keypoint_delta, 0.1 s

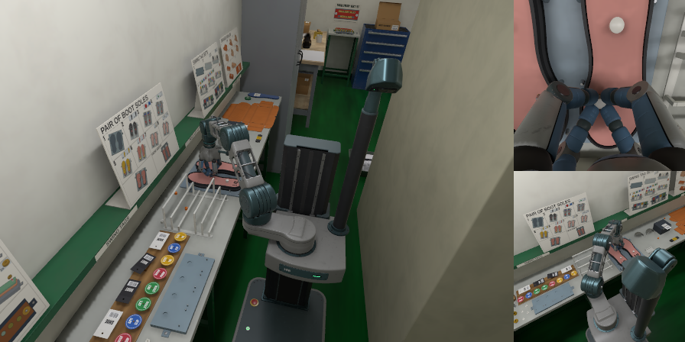R -189 945 1354, 0 100 0, -83 0 -55, 11, tips 0 -15 156, 16 0 156, 0 15 156, -14 0 157. Base. Camera 1855, 3 56 83, 100 -5 0

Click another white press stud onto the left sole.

R500506500490500494509500507t500510495i482500490m502483490r520500488 B500500500
